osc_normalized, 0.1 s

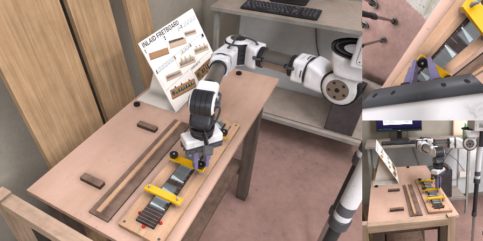R 520 312 60, 0 0 -100, 56 83 0, 24. Base. Camera 175 887 753, 46 -64 -62, -82 -57 -2

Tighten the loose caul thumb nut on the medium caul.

[0.000, 0.000, 0.000, 0.000, 0.000, -0.356, 0.74, 0.000, 0.000, 0.000]
